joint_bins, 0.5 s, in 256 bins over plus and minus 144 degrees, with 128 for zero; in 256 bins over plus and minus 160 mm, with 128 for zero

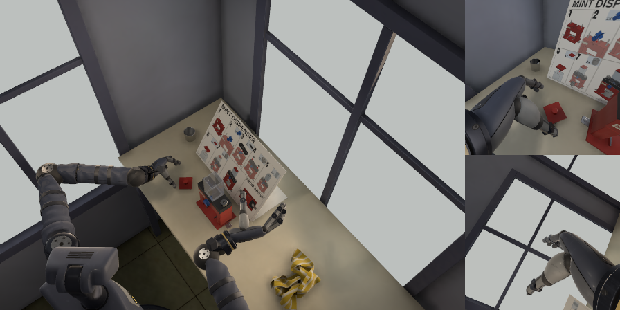R joints 139 51 -106 126 -152 85 7, 544 -202 553, 89 39 23, 40 -92 0, 96, tips 15 -12 123, 21 106 124, 4 106 125, -13 107 122, -28 104 102. L joints 77 67 -86 116 37 -59 116, 589 279 92, 37 -42 -83, -76 -65 -1, 93, tips 15 8 124, 24 -101 126, 6 -101 125, -10 -40 66, -21 -39 59. Torso joints 667. Base. Camera 68 -523 1686, 40 36 -84, 67 -74 0

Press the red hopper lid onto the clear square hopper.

128 128 128 128 128 128 128 255 128 128 128 128 128 128 128 128 128 128 128 128 128 128 128 126 128 128 128 125 129 131 248 128 128 128 128 128 128 128 130 128 128 128 128 128 128 128 128 128 128 128
